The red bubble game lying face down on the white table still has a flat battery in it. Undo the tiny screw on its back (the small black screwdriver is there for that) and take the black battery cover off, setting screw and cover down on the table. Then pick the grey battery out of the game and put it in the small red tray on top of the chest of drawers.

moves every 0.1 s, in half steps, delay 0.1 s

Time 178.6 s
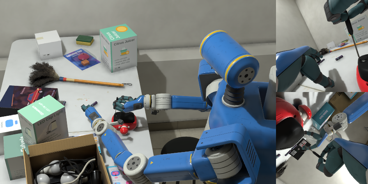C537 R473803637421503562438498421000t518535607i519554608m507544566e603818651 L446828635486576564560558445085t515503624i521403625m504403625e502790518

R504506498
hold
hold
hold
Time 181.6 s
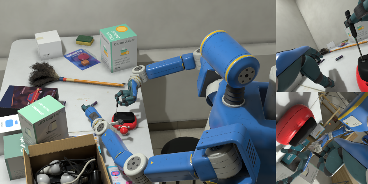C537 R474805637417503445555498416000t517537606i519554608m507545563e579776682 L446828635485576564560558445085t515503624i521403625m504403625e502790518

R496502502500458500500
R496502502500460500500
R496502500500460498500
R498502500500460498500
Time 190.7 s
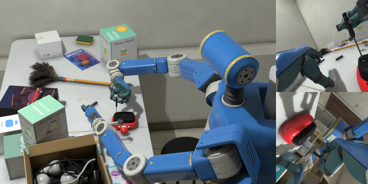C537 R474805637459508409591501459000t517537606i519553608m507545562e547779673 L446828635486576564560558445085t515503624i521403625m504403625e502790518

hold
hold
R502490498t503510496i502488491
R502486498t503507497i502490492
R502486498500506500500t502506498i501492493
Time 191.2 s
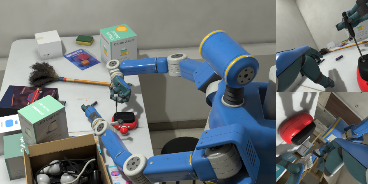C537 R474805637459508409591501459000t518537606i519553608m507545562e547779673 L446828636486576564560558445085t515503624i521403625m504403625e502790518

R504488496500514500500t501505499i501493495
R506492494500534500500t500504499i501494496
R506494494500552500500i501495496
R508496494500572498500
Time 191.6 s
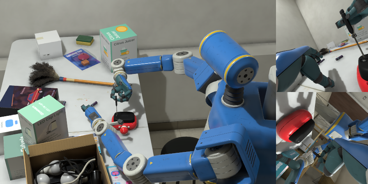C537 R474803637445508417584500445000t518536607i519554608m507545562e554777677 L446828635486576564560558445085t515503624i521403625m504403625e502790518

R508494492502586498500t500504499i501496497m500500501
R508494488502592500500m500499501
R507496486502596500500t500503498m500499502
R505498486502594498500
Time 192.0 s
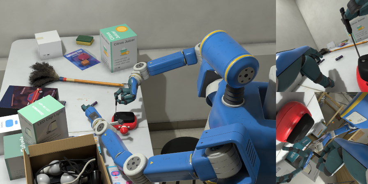C537 R473803637408509461539501408000t518536607i519554608m507545563e580769684 L446828636486576564560558445085t515503624i521403625m504403625e502790518

R502500488502592498500
R502498490502588498500t501503499m500500501
R502498492502586500500
R502496492502582500500
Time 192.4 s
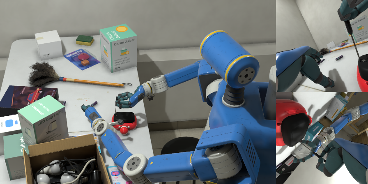C537 R473803637403511522478502402000t518536607i519554608m507544565e599778680 L446828635485576564560558445085t515503624i521403625m504403625e502790517

R500494492500566500500t500503499m500500501
R500494492500546498500
R500496494500526500500
hold
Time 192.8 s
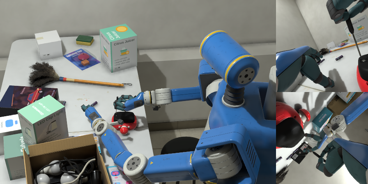C537 R473803638420511559441503420000t518536607i519554608m507544566e600808663 L446828635486576564560558445085t515503624i521403625m504403625e502790518

R502498500500504500500
hold
hold
hold
hold
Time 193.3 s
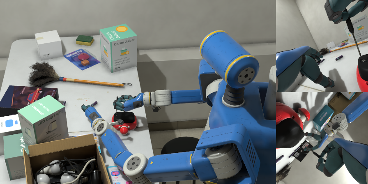C537 R473803638422511562438503421000t518536607i519554608m507544566e599811660 L446828635486576564560558445085t515503624i521403625m504403625e502790518

R504502496
R504508494
R504510496
R502508498
hold
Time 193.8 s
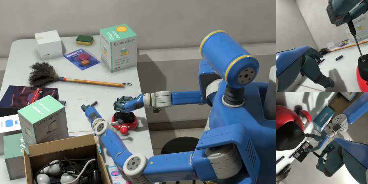C537 R474805637422511562438503421000t518536607i519554608m507544566e600812659 L446828635486576564560558445085t515503624i521403625m504403625e502790518

hold
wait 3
R502500498t500506497i501493495m500500501
R502504498t501511495i502489493
Rt501514492i503486490m500500499
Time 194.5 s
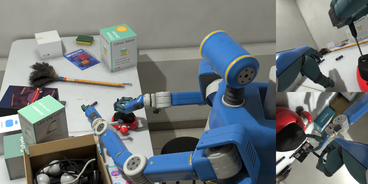C537 R474805637422511562438503421000t518536607i519554608m507544566e600812659 L446828635486576564560558445085t515503624i521403625m504403625e502790518

R500502498500496500500t502514493m500500498
R500504500500484500500m500500497
R502504504500470500500m500501498
R506502506500462498500
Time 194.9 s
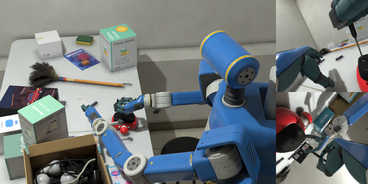C537 R474806637419511558442502419000t517537606i519554608m507544564e601810660 L446828635485576564560558445085t515503624i521403625m504403625e502790518

R506502506500460498500
R502502504500460500500
R502502504500460500500
R502502504500460498500
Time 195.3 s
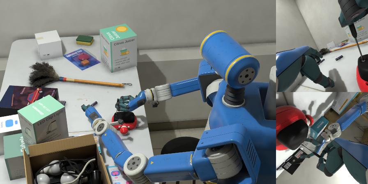C537 R474806637407510535465502406000t517537606i519554608m507545563e603793673 L446828635485576564560558445085t515503624i521403625m504403625e502790518

R502502506502460498500
R502502506500460500500
R502502504500460500500
R500502504500460500500
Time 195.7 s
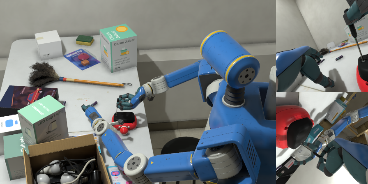C537 R474806637401510508493503400000t517537606i519554608m507545563e598776681 L446827635485576564560558445085t515503624i521403625m504403625e502790518

R500502504500460498500
R500502506500460498500
R500502506500460500500
R500502504502458500500
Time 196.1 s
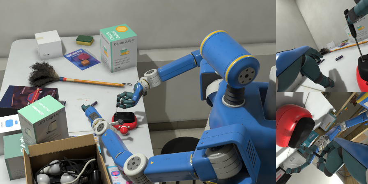C537 R474806637403511480520502402000t517537606i519554608m507545563e590767684 L446828635485576564560558445085t515503624i521403625m504403625e502790518

R500502504502458500500i503485489
R500502504500460500500
R500504504500460500500
R500504502500460498500
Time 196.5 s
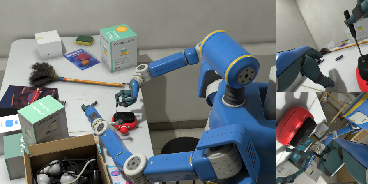C537 R474806637412510454546503411000t517537606i519554608m507545563e580768684 L446828635485576564560558445085t515503624i521403625m504403625e502790518

R498504500502460498500
R498504500502458498500
R498504502500458500500
R498504502500460500500
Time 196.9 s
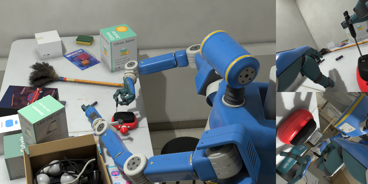C537 R474806637428511432569503428000t517537606i519554608m507545563e568773682 L446827635485576564560558445085t515503624i521403625m504403625e502790518

R498502500500460498500
R496504500500460498500
R496504498500462500500
R498504498502474500500
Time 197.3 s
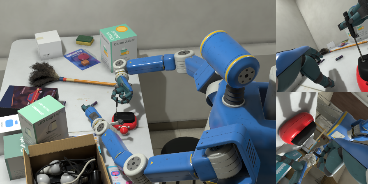C537 R474806637449510414586502449000t517537606i519554608m507545563e553777677 L446828635485576564560558445085t515503624i521403625m504403625e502790518

Rt503512494i503485488
hold
hold
hold
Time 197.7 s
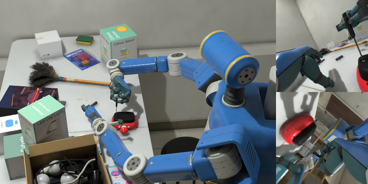C537 R474806637459511409591503459000t517537606i519554608m507545563e547778673 L446827635485576564560558445085t515503624i521403625m504403625e502790518

R500502496
R502498496
R502496498
hold
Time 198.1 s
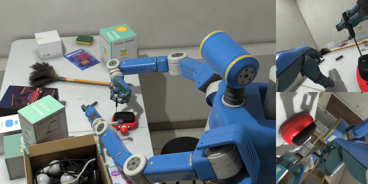C537 R474806637459511409591503459000t517537606i519554608m507545563e547777674 L446828635486576564560558445085t515503624i521403625m504403625e502790518

hold
hold
R502490498t503511495i503486489m500500499
R502486498t502508497i502489491
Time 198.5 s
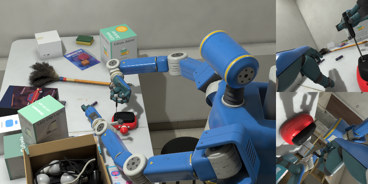C537 R474805637459511409591503459000t518537606i519554608m507545563e547777674 L446828635486576564560558445085t515503624i521403625m504403625e502790518

R502484496500506500500t502506498i502490492
R504488496500514500500t501505499i502492494
R506492496500534500500t500504499i501493495
R506494496500552500500i501494496e595478540
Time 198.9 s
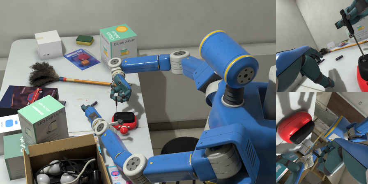C537 R474803637453511412588503453000t519536607i519554608m507545562e550776675 L446828635486576564560558445085t515503624i521403625m504403625e502790518

R510496492498572500500i501495497
R508496490498586502500t499504498m500500501
R508496488500596502500e635442525
R504494488500598500500t500503498i501496497m500499502
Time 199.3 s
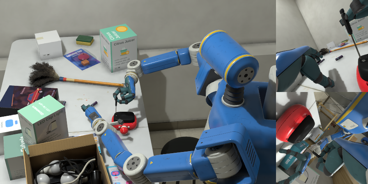C537 R473803637416510447554502416000t518536607i519554608m507545563e573770683 L446828636486576564560558445085t515503624i521403625m504403625e502790518

R505498486500596498500t500503498
R505500486500592498500
R504500490500588500500m500500501
R504498494500586500500
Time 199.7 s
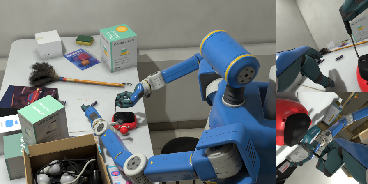C537 R473803636401511509491502400000t518536607i519554608m507544564e595770683 L446828635486576564560558445085t515503624i521403625m504403625e502790518

R502496494500580500500
R500494492500564500500m500500501
R498496492500544500500t499503499
R500496496500524500500
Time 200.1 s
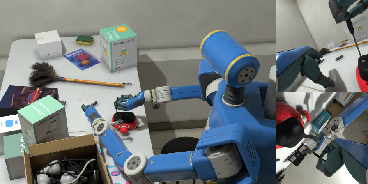C537 R473803637417511555445502417000t518536607i519554608m507544565e602806664 L446828635486576564560558445085t515503624i521403625m504403625e502790518

R502498498500512500500
hold
hold
hold
